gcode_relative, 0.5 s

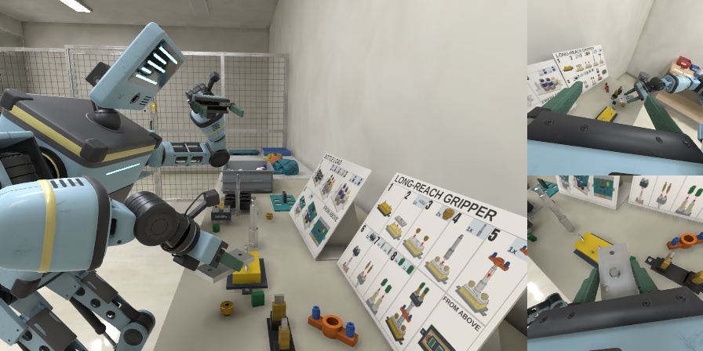R 512 -226 116, 45 62 -64, 81 -59 -1, 55. L 440 103 421, 57 -77 -28, -80 -60 3, 110. Base. Camera 632 -780 407, -8 98 -20, 100 8 1

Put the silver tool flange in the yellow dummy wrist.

T1 G91 G1 X-8.5 Y25.6 Z-8.4 A0.0 B-0.4 C19.5 S45.4
